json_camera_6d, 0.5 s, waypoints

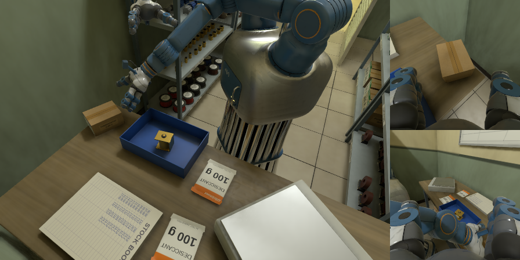R -141 -356 756, 37 79 -49, -92 23 -32, 115, tips 0 -72 116, 15 70 117, -15 70 117. L -266 -138 854, -75 63 20, -41 -68 61, 115, tips 0 72 116, 15 -71 117, -16 -70 117. Camera 660, 3 -68 -74
{"right": {"position": [-0.141, -0.356, 0.756], "rotation": [0.139, -0.566, -0.813, -0.919, 0.231, -0.319], "gripper": 0.115, "thumb": [0.000, -0.072, 0.116], "index": [0.015, 0.070, 0.117], "middle": [-0.015, 0.070, 0.117]}, "left": {"position": [-0.266, -0.138, 0.854], "rotation": [-0.518, -0.372, -0.770, -0.412, -0.681, 0.606], "gripper": 0.115, "thumb": [0.000, 0.072, 0.116], "index": [0.015, -0.071, 0.117], "middle": [-0.016, -0.070, 0.117]}}

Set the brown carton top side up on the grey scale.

{"right": {"position": [-0.141, -0.356, 0.756], "rotation": [0.139, -0.566, -0.813, -0.919, 0.231, -0.318], "gripper": 0.115, "thumb": [0.000, -0.072, 0.116], "index": [0.015, 0.070, 0.117], "middle": [-0.015, 0.070, 0.117]}, "left": {"position": [-0.277, -0.146, 0.855], "rotation": [-0.452, -0.349, -0.821, -0.528, -0.637, 0.561], "gripper": 0.115, "thumb": [0.000, 0.072, 0.115], "index": [0.015, -0.070, 0.117], "middle": [-0.015, -0.070, 0.117]}}
